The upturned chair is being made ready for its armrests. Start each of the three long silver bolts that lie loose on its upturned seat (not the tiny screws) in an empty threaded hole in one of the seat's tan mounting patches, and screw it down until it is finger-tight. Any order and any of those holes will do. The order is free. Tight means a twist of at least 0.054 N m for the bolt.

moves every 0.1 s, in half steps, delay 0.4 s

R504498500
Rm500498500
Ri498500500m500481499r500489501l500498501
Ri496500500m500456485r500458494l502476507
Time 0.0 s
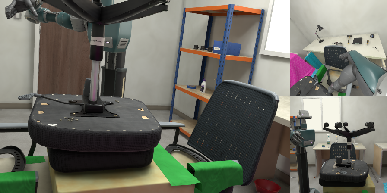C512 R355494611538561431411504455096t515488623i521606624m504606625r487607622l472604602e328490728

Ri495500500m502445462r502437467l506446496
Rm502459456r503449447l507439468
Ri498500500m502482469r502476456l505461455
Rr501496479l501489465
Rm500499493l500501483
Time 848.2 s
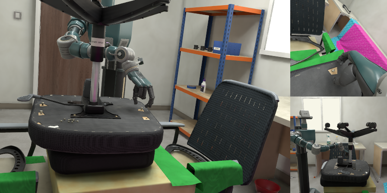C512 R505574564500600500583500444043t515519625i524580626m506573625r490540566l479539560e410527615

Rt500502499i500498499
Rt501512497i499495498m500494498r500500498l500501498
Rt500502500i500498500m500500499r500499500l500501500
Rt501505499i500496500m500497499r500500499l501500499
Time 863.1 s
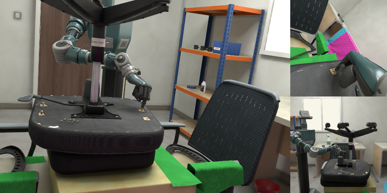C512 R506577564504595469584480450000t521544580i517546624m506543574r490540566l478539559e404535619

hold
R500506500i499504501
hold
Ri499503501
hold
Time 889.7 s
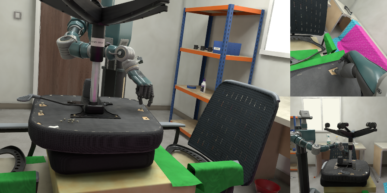C512 R505574565500600500585500447004t515543625i515581626m506543574r490540566l478539560e410528615

Ri500494500
Ri500494500
Ri500494500
Ri500494500
Ri500494500
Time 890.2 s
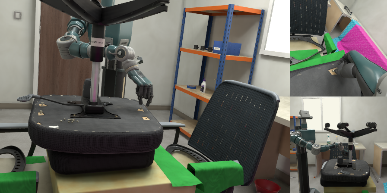C512 R505574565500600500585500447001t515544625i515575626m506543574r490540566l478539560e410528615

Ri500494500
Ri500494500
Ri500493500
Ri500493500
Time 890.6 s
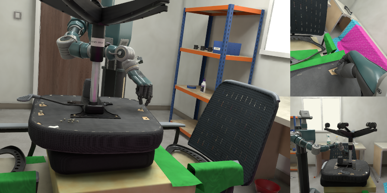C512 R505574565500600500585500447000t515544625i515568626m506543574r490540566l478539560e410528615

Ri501493500
Ri501493500
Ri501493499
Rt501513495i503485494m500500498r500500499l501500499
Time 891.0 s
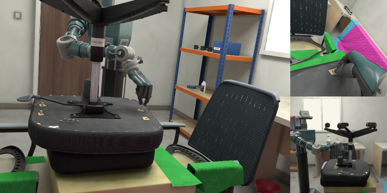C512 R505574565500600500585500447000t515544625i516559626m506543574r490540566l478539560e410528615

Rt501516493i503484493m500500497r500500497l501500497
Rt500509497i501492497m500500497l501501497
Rt500503499i500496499m500500497r500500497
Rt500503499i500496499m500500497r500500497l500500498
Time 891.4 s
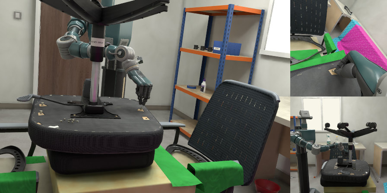C512 R505574565500600500585500447000t515542625i516554626m506543574r490540566l478539560e410528615

Rm500500497l500500498
Rm500500497r500501498
Rt501504498i501496498m500500499
hold
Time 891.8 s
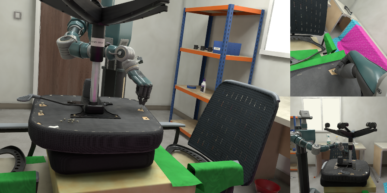C512 R505574565500600500585500447000t515543625i517554626m506544570r490540563l479540557e410528615

hold
Rt500503498
Rt502507496i502499499
Ri502498499
Ri502497498
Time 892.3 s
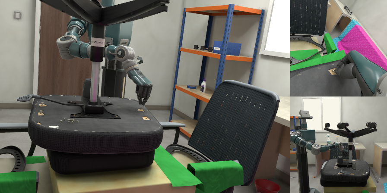C512 R505574565500600500585500447000t515543624i517554625m506544568r490541560l479540555e410528615

Ri502494497
Rt501506498
Ri501492496
Ri500491496
Ri499491496
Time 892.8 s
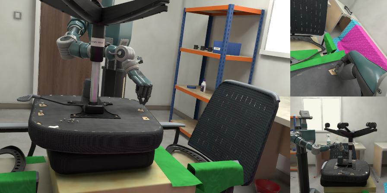C512 R505574565500600500585500447000t516545622i519555625m506544568r490541560l479540555e410528615

Ri499491496
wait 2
R496504500i499491496
R492508499
R494510500
R497506501
hold
